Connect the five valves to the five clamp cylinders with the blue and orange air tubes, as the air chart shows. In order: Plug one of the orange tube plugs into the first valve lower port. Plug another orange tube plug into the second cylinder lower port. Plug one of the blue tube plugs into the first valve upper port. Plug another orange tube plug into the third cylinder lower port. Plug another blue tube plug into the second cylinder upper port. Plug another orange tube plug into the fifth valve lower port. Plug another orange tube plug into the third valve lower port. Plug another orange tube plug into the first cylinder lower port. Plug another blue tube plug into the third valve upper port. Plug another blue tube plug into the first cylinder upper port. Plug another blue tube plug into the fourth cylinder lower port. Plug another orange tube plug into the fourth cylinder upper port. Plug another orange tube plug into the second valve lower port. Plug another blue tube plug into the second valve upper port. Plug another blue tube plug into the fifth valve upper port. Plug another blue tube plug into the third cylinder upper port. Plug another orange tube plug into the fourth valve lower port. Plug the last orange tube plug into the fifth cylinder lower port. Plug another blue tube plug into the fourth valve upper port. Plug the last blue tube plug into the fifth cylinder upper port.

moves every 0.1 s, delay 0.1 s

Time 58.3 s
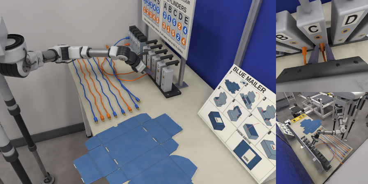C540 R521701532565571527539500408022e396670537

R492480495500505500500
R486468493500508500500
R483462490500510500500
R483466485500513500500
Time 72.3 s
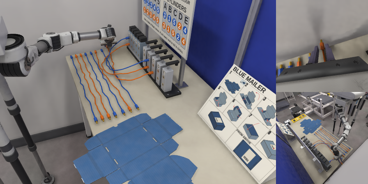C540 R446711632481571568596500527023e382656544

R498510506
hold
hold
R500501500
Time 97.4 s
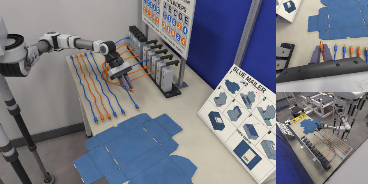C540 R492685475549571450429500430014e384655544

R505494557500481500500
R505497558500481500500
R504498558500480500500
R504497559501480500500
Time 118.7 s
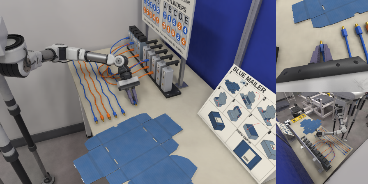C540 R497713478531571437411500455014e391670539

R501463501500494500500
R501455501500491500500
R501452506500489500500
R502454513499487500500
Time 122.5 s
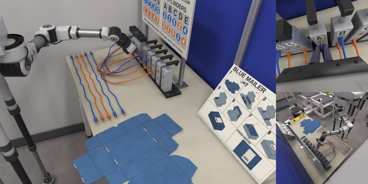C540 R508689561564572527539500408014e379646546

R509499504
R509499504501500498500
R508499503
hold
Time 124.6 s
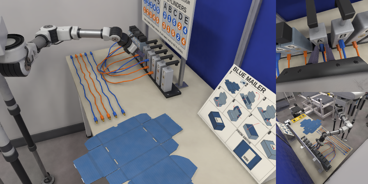C540 R509688561564572527538500408022e381646546

R481481484500513500500
R479482475500517500500
R481490465500519500500
R486499456499519501500
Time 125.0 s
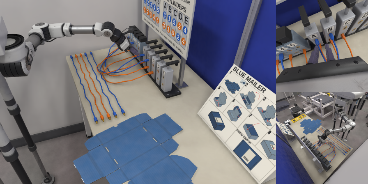C540 R500681553569571513518500402022e371643547

R489507450499519501500
R490510448500520500500
R490511447500520500500
R489510447499520500500
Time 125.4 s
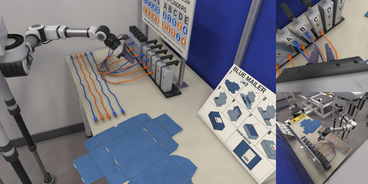C540 R495683531570571493489501401022e365646546

R489510447499519500500
R489511447500519500500
R489511447500520501500
R489510447499520501500
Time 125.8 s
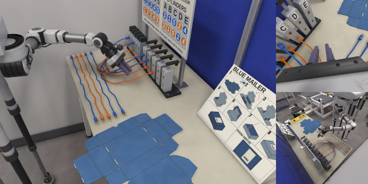C540 R490688508565571474462501408022e364650546

R489510448499519500500
R488510448499519500500
R488510448500519500500
R488511451500519500500
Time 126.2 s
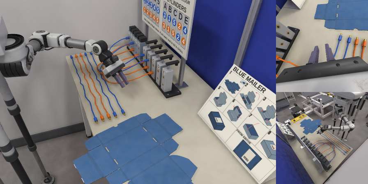C540 R485692486555571456437500422022e368654545

R490514460499520500500
R492517472499520500500
R494521484500519501500
R496522492500518500500
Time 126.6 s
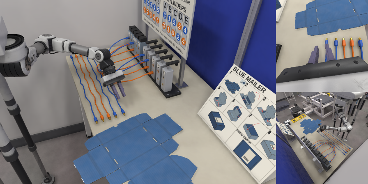C540 R481698470540571442417500444022e375658544

R498519497500515500500
R498515498500511500500
R499508500
hold
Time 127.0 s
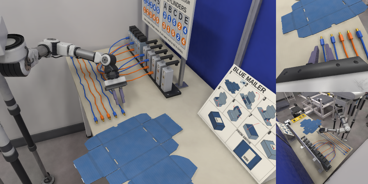C540 R480706468527571435408500461022e380664542

R500500500500500500500
hold
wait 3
R503502493
R506506486
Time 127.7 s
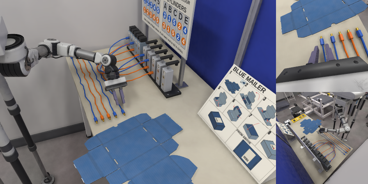C540 R480706468527571435408500461022e380664542

R507510483
R506511486
R503511491
R502510495499499500500
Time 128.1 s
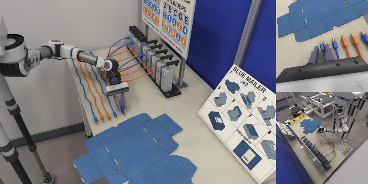C540 R482710462527571435408500462022e385666541

R501506498
hold
hold
R500500500501500500478
hold
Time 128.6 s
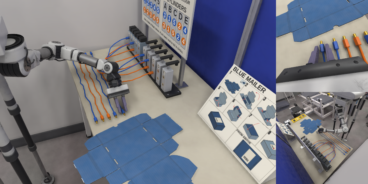C540 R483712461528570435408500461022e386667540

hold
hold
hold
hold
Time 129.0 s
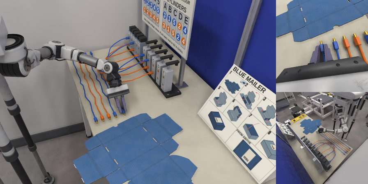C540 R483712461528571435408500461015e386667541

hold
hold
R500488500499498500500
R501475500500495500500
R501461500500493500500
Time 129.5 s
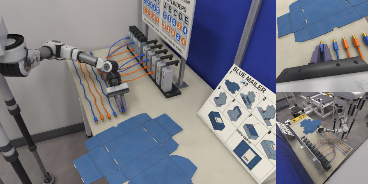C540 R483709461529571435409500459014e386666541

R502452501500491500500
R505451506500488500500
R509456511500485500500
R514469518500483500500
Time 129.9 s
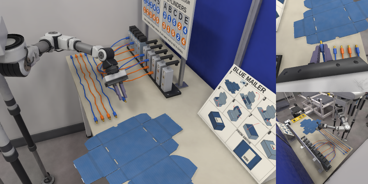C540 R484689463539571441416500445014e385655544

R517483524500482500500e494488503
R520492528499481499500
R520497529500481499500
R520498529500481500500
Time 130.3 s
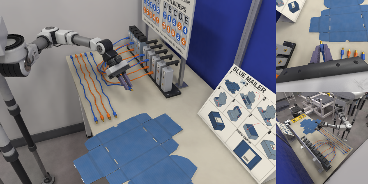C540 R492682473553571453434499424014e383648546

R520498530500481500500
R520497530501481500500
R519497530501481500500
R519497530500480500500
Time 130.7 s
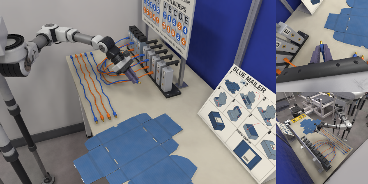C540 R501681486564571470458499409014e383644546

R519497530500480500500
R518497530501481500500
R518497530501481499500
R518499529500481499500
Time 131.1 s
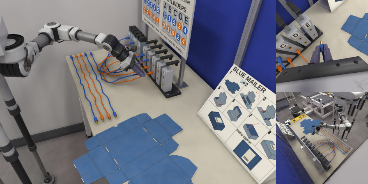C540 R509680499569571490486500401014e387642545

R517503528500481500500
R516511523501482500500
R514519518501483500500
R510525512500486500500
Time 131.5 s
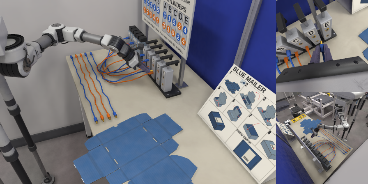C540 R516683510570571509513500401014e393643544

R508526508500488500500
R506526505500489500500
R506525504501490500500
R505522504501492500500
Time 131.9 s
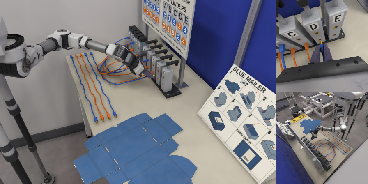C540 R520695513567571521531499405014e399650542

R504517503500494500500
R502509502500496500500
hold
hold
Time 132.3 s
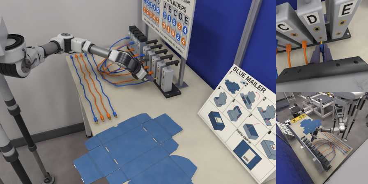C540 R521701514565571527538500408014e402655540

hold
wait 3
R504500501
R508500503499501500500
R509501504
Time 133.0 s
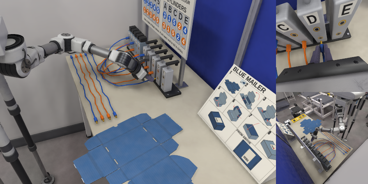C540 R522701515565571527538500408014e403655539

R508500504500500500500
R508500503
R508499503
R509499503
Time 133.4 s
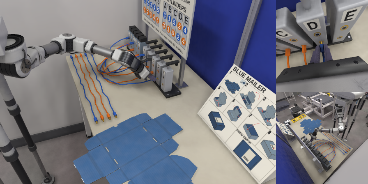C540 R525701516565572526538500407014e405655539

R509499504
R509499504
R508499503
hold
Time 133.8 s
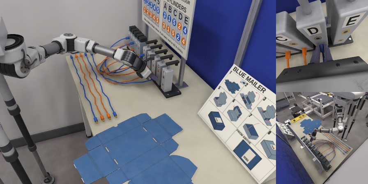C540 R528701517564572526538500407014e407655538

hold
R502499501
R499499500
R498499499
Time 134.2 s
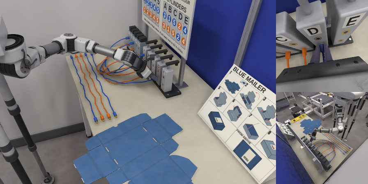C540 R528701517564572526538500407014e407655538

hold
R499499499
hold
R499499499500500500514
R499499499500500500508
hold
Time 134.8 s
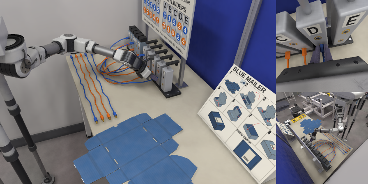C540 R528701517565571526538500407014e407655538

hold
hold
hold
hold
hold
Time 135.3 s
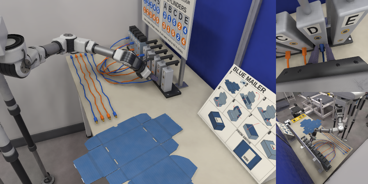C540 R527701517565571526538500407022e407655538

R495491498500503500500
R491480495500506500500
R486467493500508500500
R481461489500511500500
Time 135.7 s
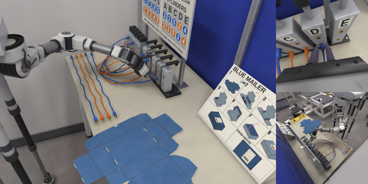C540 R525695515566571522532500405022e404653539

R476466483500515500500e474476511
R472477478500517501500e471482510
R471490474500518501500
R470502472500518500500
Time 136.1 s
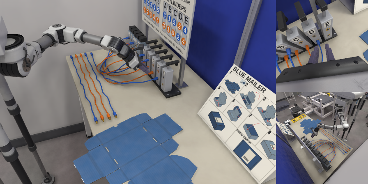C540 R514682508570571508511500401022e394644544

R470509471499519500500
R469510470499519501500
R469510470500519501500
R469510470500519500500
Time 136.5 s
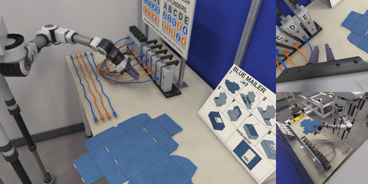C540 R500685495569571488483500401022e382645546

R469510470499518500500e479498501
R468510470499518500500e479497501
R468510471499519501500e482500500
R468509471500519501500e484500500
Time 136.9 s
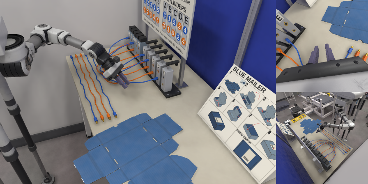C540 R487689482564571470457500410022e373645546

R468509471500519500500
R468509471499518500500
R469510472499518501500
R471511474500519501500
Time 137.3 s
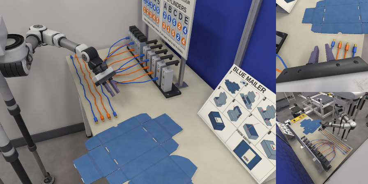C540 R473692470553571454435500424022e366646546

R476514479500519500500
R482517485499518500500
R489520491499518501500
R494522496500518501500
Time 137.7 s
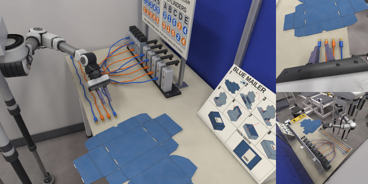C540 R463699462539571441416500445022e364650546

R497519498500514500500
R498514499500510500500
R499507500500505500500
hold
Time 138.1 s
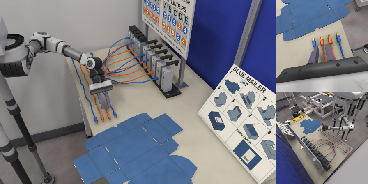C540 R462706461527571434408500462022e368656545

hold
hold
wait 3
R503502493
R506505485
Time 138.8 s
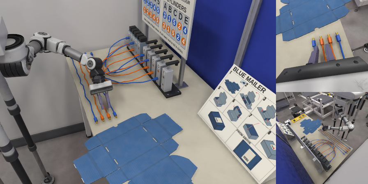C540 R462706461527571434408500462022e368656545

R507509483
R506511486
R504510491
R502509496
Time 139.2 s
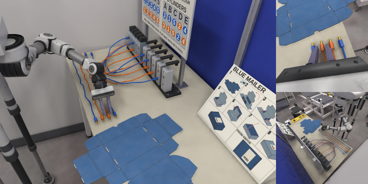C540 R465710454526571434407499462022e375658544

R501506499
hold
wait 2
R500500500501500500478
hold
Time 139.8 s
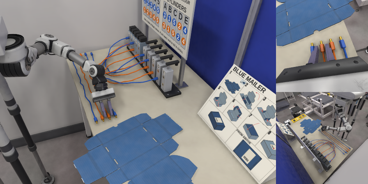C540 R465712453527571434408500462022e376659544

hold
hold
hold
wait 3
R500488500500497500500
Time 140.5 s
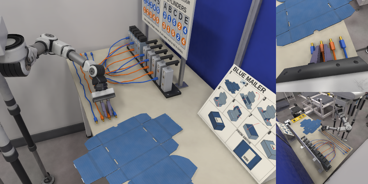C540 R465712453527571435408500462014e376658544

R501475500500495500500
R501462500500493499500
R502453501500491500500
R507451505500488500500
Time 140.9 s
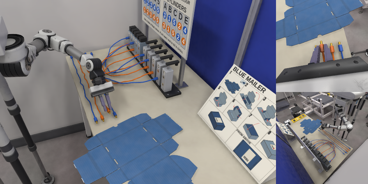C540 R465700454533571438411500454014e375653545

R512455511499486500500
R519469519499483499500
R526483527500482499500
R530493532500481500500
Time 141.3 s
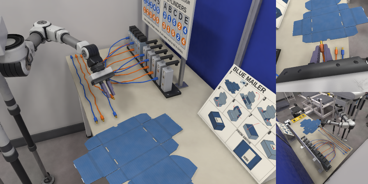C540 R472684460546571446424500435014e373641547

R530497533500481500500
R530498534500481500500e505497500
R530497534501481499500e507499500
R530497534501481499500e509498500
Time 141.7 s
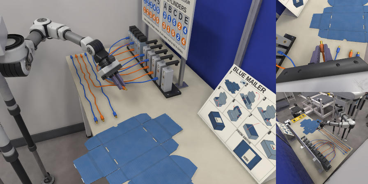C540 R485682474558571461445499417014e374637547

R529497534500481500500
R529498534500481500500
R529498534501481500500
R529497534501481500500
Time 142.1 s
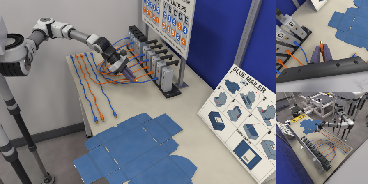C540 R498681489567571478470499405014e379637547

R529497534501481499500
R528498534500481499500
R526499532500481500500
R523503527501481500500
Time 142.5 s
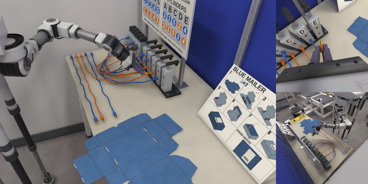C540 R510680504570571498498499400014e387637546

R521508522501481500500
R517513516500481500500
R513516512500482500500
R510514508501486500500
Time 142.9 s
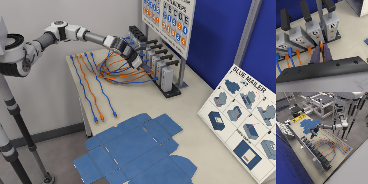C540 R519684512568571518526499403014e397639543

R507511504501490500500
R503506502500494500500
hold
hold
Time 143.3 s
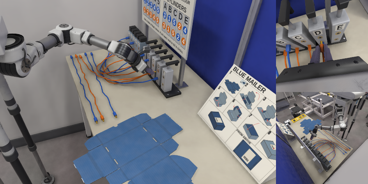C540 R521688514565571527538500408014e403643541

hold
hold
hold
hold
R504500502
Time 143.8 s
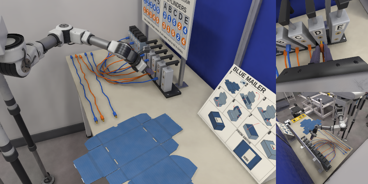C540 R521688514565571527538500408014e403643541

R509500504501499500500
R510500504
R508500503500499500500
R507500503
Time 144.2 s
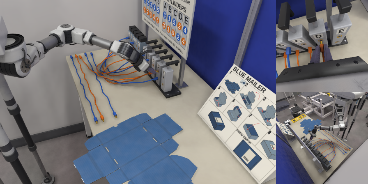C540 R524689516564571528539501408014e406643540

R508500504
R509499504
R509499504
R509500504
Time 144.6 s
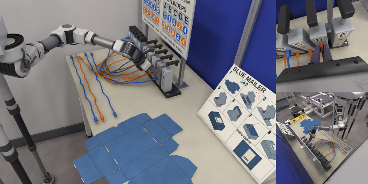C540 R527689517563572528539500408014e408643539

R509500503
hold
hold
R502500501e498499501
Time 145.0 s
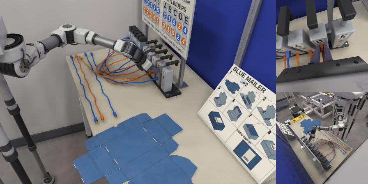C540 R528689517563572528540501408014e409643539

R499500500e496498502
R498499499
R498499499500500499500
hold
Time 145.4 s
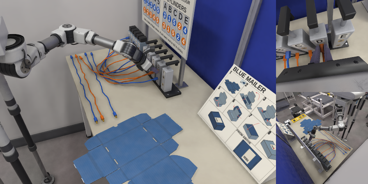C540 R528689517564571528539500408014e408642539

hold
R499499499500500500514
R499499499500500500508
hold
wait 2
